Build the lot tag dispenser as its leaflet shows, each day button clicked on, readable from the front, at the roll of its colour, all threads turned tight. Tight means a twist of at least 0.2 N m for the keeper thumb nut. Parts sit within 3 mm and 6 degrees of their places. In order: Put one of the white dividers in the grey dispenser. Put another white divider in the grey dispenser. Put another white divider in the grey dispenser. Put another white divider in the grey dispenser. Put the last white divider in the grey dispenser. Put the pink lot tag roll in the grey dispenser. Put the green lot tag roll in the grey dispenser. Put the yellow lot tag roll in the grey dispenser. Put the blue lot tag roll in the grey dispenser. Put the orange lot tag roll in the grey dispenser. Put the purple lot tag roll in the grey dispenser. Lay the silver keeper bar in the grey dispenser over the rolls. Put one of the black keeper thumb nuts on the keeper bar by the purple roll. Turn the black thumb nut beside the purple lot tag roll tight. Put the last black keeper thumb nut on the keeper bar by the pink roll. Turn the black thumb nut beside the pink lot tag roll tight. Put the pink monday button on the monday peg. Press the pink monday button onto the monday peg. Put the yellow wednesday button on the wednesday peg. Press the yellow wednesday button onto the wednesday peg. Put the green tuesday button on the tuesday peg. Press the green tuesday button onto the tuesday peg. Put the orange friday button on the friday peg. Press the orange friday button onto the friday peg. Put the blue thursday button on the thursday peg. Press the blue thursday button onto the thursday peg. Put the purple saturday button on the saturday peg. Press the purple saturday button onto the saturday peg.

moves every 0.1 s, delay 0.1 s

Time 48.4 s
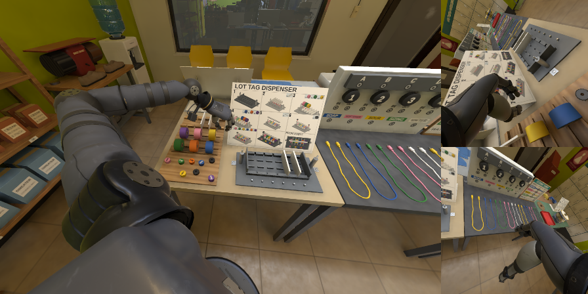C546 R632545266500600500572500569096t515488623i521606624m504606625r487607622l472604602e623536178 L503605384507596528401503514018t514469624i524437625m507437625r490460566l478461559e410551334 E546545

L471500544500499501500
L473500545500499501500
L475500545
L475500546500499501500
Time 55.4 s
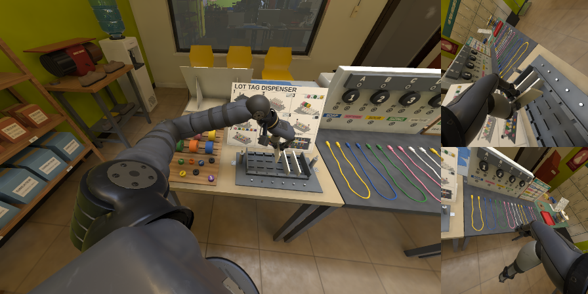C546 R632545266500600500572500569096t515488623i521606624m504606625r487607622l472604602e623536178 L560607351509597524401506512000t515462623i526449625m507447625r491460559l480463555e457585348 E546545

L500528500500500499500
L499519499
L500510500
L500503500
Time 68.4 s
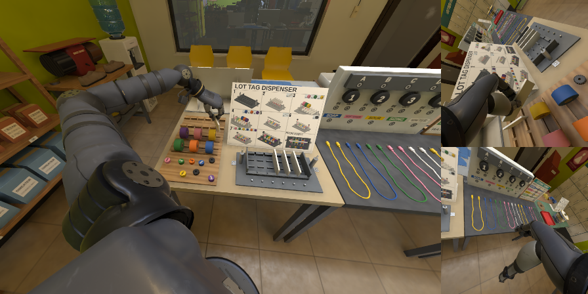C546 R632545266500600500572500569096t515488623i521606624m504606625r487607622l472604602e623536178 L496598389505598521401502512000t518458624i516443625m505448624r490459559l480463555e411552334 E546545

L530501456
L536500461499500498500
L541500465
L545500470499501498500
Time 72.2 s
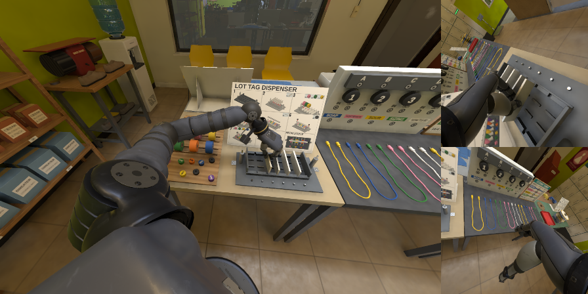C546 R632545266500600500572500569096t515488623i521606624m504606625r487607622l472604602e623535178 L552620352505599514411498545000t518458624i516443625m505448624r490459559l480463555e453586347 E546545

L500501500500505502500
L500503500
L499504500500502500500
L499505500500501500500
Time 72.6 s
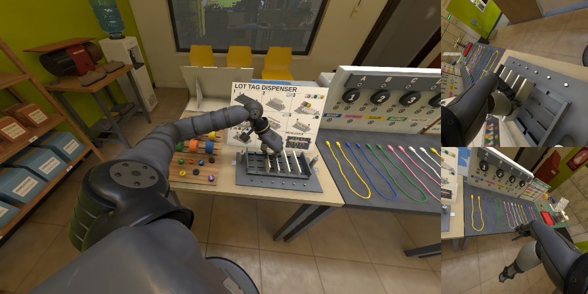C546 R632545266500600500572500569096t515488623i521606624m504606625r487607622l472604602e623535178 L552621352503599514414496551000t518458624i516443625m505448624r490459559l480463555e455586348 E546545

L500505501
L500506500
L500506500
L500505500
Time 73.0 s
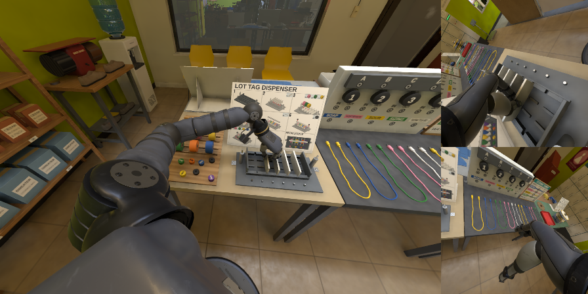C546 R632545266500600500572500569096t515488623i521606624m504606625r487607622l472604602e623535178 L552623352503599514414496552000t518458624i516443625m505448624r490459559l480463555e455587347 E546545

L500504500
hold
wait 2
Lt500481492i502511496m500507496
Lt499500500i500500501m500501500
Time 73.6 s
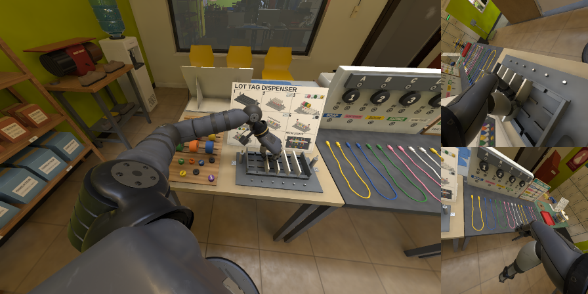C546 R632545266500600500572500569096t515488623i521606624m504606625r487607622l472604602e623535178 L552625352504599514414496551000t518458624i517443625m505448624r490459559l480463555e455588347 E546545

Lt500501500i499499500m500499500
Lt500502500i499498500m500497500
Lt500503499i499496499m500496499
Lt499509499i500492500m500493500r500500502l500499501
Lt498510500i502494500m501494501l500499502
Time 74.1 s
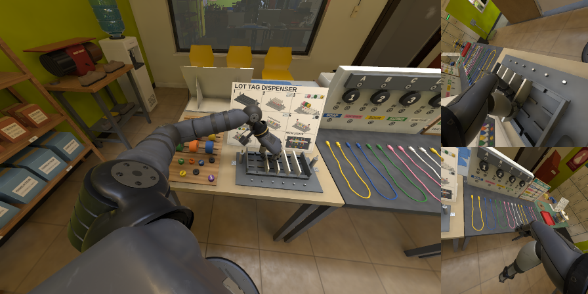C546 R632545266500600500572500569096t515488623i521606624m504606625r487607622l472604602e623535178 L552625352503599514414496551004t518462624i516440625m505444624r490459559l480463555e454588347 E546545

Lt497507500i505498500m501495501
Lt498502500r500500502
Li504501500l500499501
L500493500i503501500r500500502
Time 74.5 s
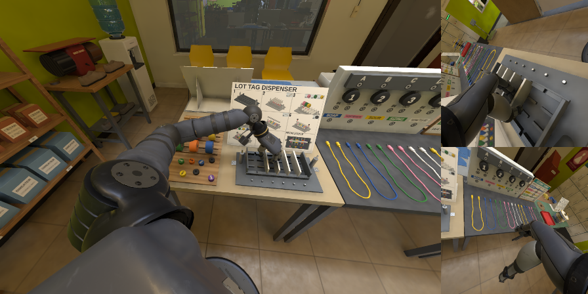C546 R632545266500600500572500569096t515488623i521606624m504606625r487607622l472604602e623535178 L552625352503599514414496551018t516470624i521436625m506438625r491459561l479462557e454588347 E546545

L500480500r499500502l500499501
L497467502
L491458506500499500500r500500502l500500501
L481461512500497500500r500500502l500500501
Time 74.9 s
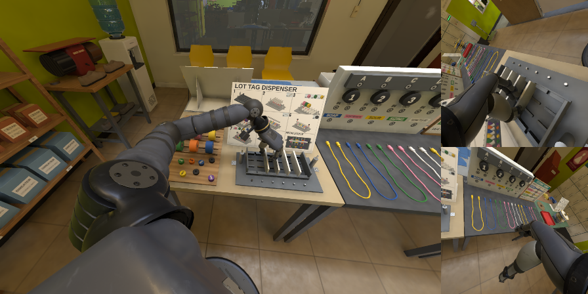C546 R632545266500600500572500569096t515488623i521606624m504606625r487607622l472604602e623535178 L551618352503599514414496551018t516470624i523437625m506437625r490459563l479461558e455585348 E546545

L470471520500496500500r500500502
L461484526500495499500
L457494529500495499500e461483494
L457499529500495499500
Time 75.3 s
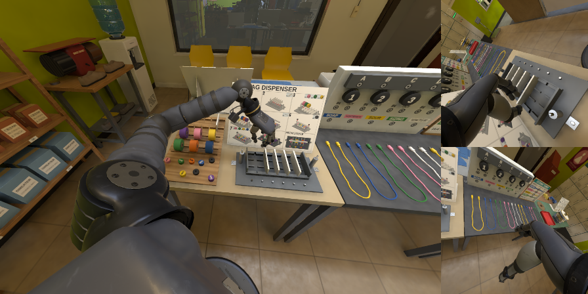C546 R632545266500600500572500569096t515488623i521606624m504606625r487607622l472604602e623535178 L540605360503599514412496547018t516470624i524437625m506437625r490460566l478461559e445578349 E546545

L458500529501494499500
L457500529501494500500
L457500529500494500500
L457500530500495499500
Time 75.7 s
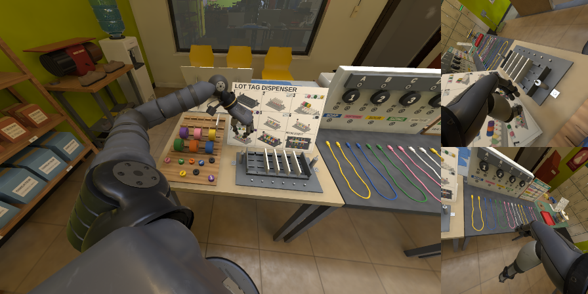C546 R632545266500600500572500569096t515488623i521606624m504606625r487607622l472604602e623536178 L521605373504599516408497539018t516470624i524437625m506437625r490460566l478461559e429571344 E546545

L458500530501495499500
L459500532501494500500
L461500533501494500500
L464500536501494499500
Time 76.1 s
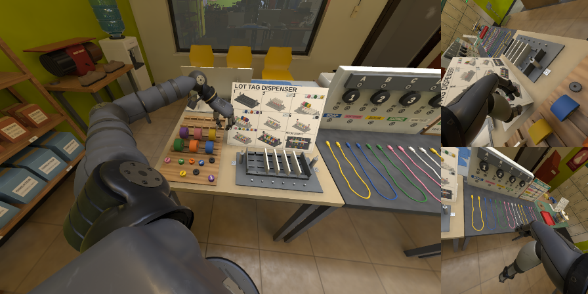C546 R632545266500600500572500569096t515488623i521606624m504606625r487607622l472604602e623536178 L503605386503599517405498531018t516470624i524437625m506437625r490460566l478461559e419563340 E546545

L467500539501493499500
L477501543501493500500
L491500547501493500500e528519516
L506502548501493499500
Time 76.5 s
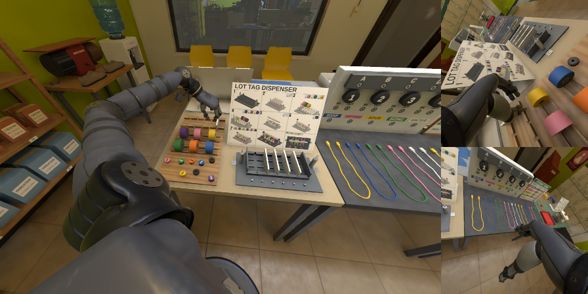C546 R632545266500600500572500569096t515488623i521606624m504606625r487607622l472604602e623536178 L490605403503598518402499522018t516470624i523437625m506437625r490460566l478461559e419564340 E546545

L519504546501494500500
L523513537501495500500
L520526526501496501500
L511535515
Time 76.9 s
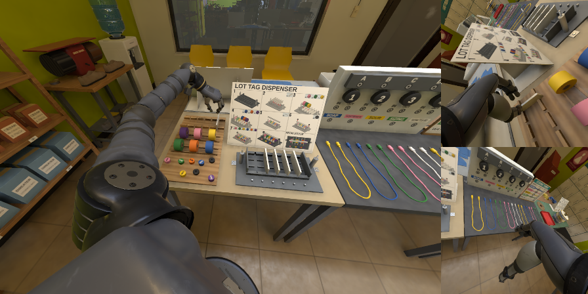C546 R632545266500600500572500569096t515488623i521606624m504606625r487607622l472604602e623535178 L495607421503598518401501513018t515470624i523437625m506437625r490460566l478461559e438571348 E546545

L505535507
L501529502
L501522500501500500500
L501513499
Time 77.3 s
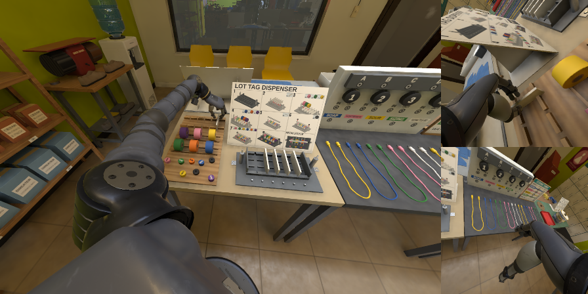C546 R632545266500600500572500569096t515488623i521606624m504606625r487607622l472604602e623535178 L498621426502598519401500512018t516470624i524437625m506437625r490460566l478461559e446576349 E546545

L501505499
hold
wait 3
Lt499496500i500504500m501504500
hold
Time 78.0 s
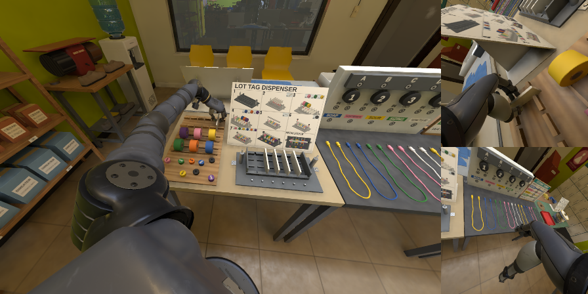C546 R632545266500600500572500569096t515488623i521606624m504606625r487607622l472604602e623535178 L498625425502598520401500511018t516470624i523437625m506437625r490460566l478461559e446577349 E546545

Li500504500
Lt500497500i500504500m500504500
Lt500497500i500504500m500504500
Li500505500m500504500
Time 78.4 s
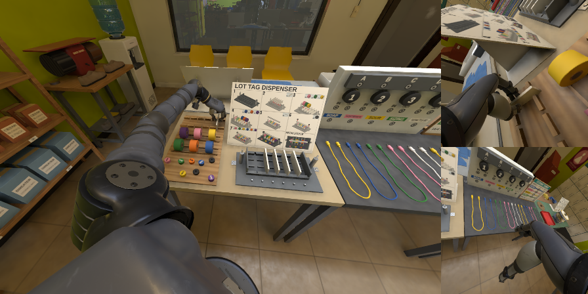C546 R632545266500600500572500569096t515488623i521606624m504606625r487607622l472604602e623535178 L498625425502598520401500511009t515466624i524442625m507442625r490460566l478461559e446577349 E546545

Lt500497500i500505500m500504500
Lt500501500i500505500m500504500
Lt500499500i500501500m499500500
Lt502485495i498506497m499505497r500500499l500499499
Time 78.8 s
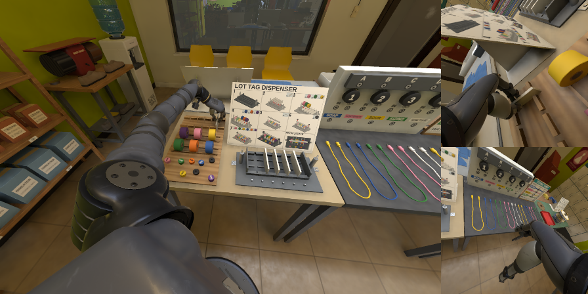C546 R632545266500600500572500569096t515488623i521606624m504606625r487607622l472604602e623535178 L498624425502598520401500511004t515465624i524446626m507446625r490460566l478461559e446577349 E546545

Lt504470487i497512494m499511493r500500497l501499498
Lt505463480i496518491m499517490l501499497
Lt505465481r500500497
Li496519491m498517490r500500497l501500498
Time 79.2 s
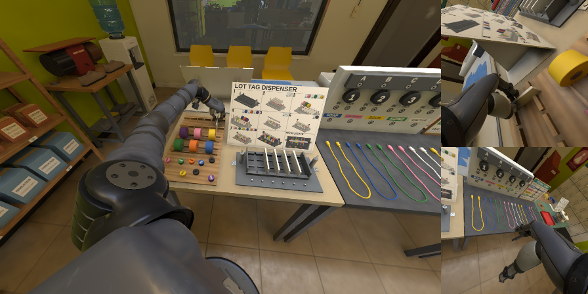C546 R632545266500600500572500569096t515488623i521606624m504606625r487607622l472604602e623535178 L498625425502598520401500511000t515462623i523446625m507446625r490459563l479461557e446577349 E546545

Li500520490l500500498
Lr500500497l500500498
hold
Lt504466482i497519491l502503501
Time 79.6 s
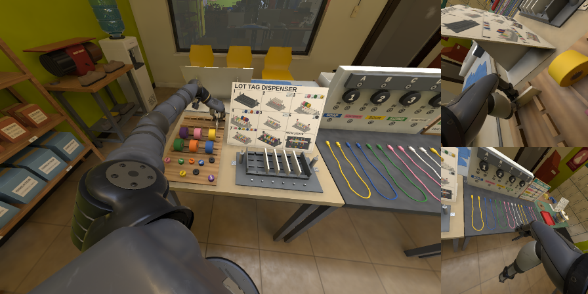C546 R632545266500600500572500569096t515488623i521606624m504606625r487607622l472604602e623535178 L498625425502598520401500512000t515461623i522447625m507446625r490460560l479460554e446577349 E546545

hold
hold
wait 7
L499486500
L499470500
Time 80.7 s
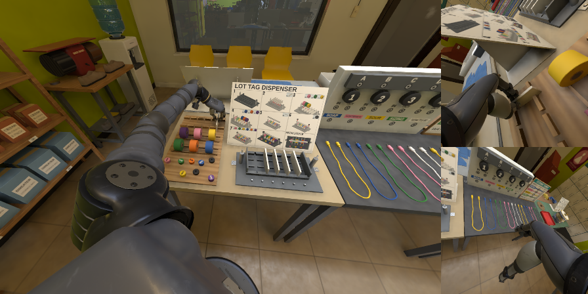C546 R632545266500600500572500569096t515488623i521606624m504606625r487607622l472604602e623535178 L498625425502598520401500512000t515461623i522447625m507446625r490460559l480463555e446577349 E546545

L498456498
L496451494
L486454485e473482495
L477464475500500499500
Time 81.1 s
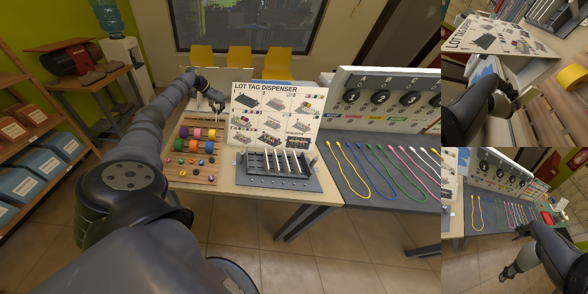C546 R632545266500600500572500569096t515488623i521606624m504606625r487607622l472604602e623535178 L497608425502598520401500511000t515461623i522447625m507447625r490460559l480463555e443572350 E546545

L468480466499500499500
L466492460
L474498454499500499500
L488499450499501498500
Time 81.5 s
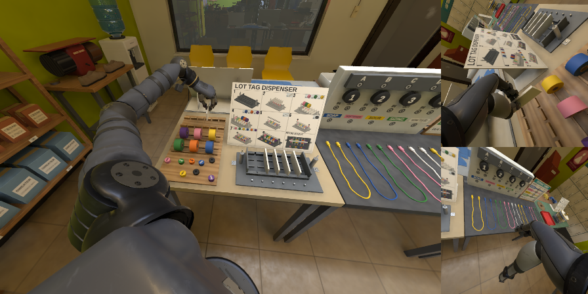C546 R632545266500600500572500569096t515488623i521606624m504606625r487607622l472604602e623536178 L485598411503598520401500511000t515461623i522447625m507447625r490460559l480463555e421564341 E546545

L507500449498501498500
L523501452
L534502458498500499500
L539501464
